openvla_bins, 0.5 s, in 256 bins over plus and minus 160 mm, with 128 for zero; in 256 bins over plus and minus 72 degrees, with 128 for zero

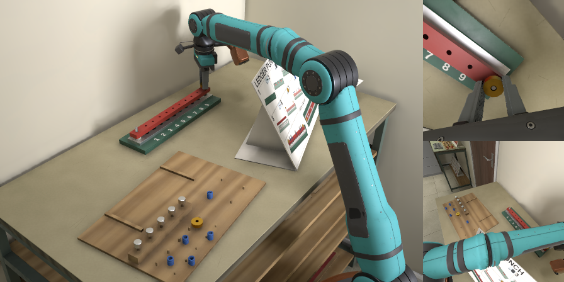R -27 -205 1770, 0 83 55, -26 -53 80, 27. Base. Camera 878, 0 -83 -55

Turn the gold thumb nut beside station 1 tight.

128 128 128 128 171 156 0 128 128 128
